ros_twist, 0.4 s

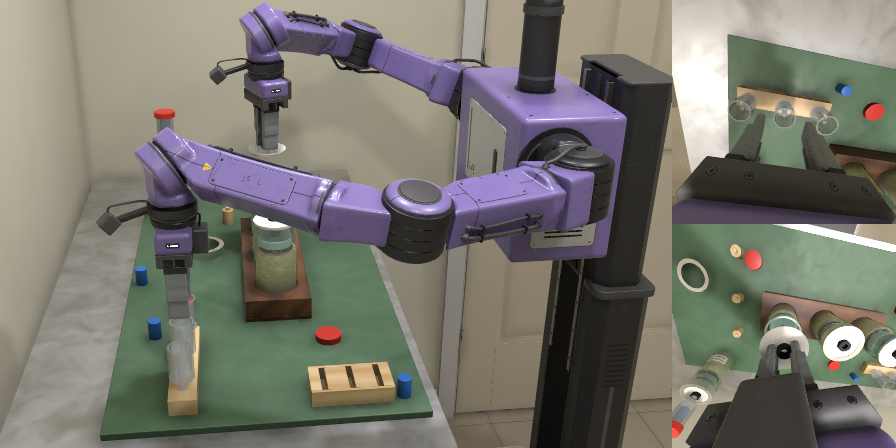R 493 -186 234, 0 0 -100, -33 94 0, 21. L 650 245 142, 0 0 -100, -2 -100 0, 52. Base. Camera 584 1337 735, -13 -91 -40, -99 14 1

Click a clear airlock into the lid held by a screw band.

right_twist: {linear: {x: 0.001, y: -0.006, z: -0.082}, angular: {x: 0.00, y: 0.00, z: 0.00}}
right_gripper: {position: 0.013}
left_twist: {linear: {x: -0.001, y: -0.003, z: -0.065}, angular: {x: 0.00, y: 0.00, z: 0.00}}
left_gripper: {position: 0.052}
cmd_vel: {linear: {x: 0.000, y: 0.000}, angular: {z: 0.000}}
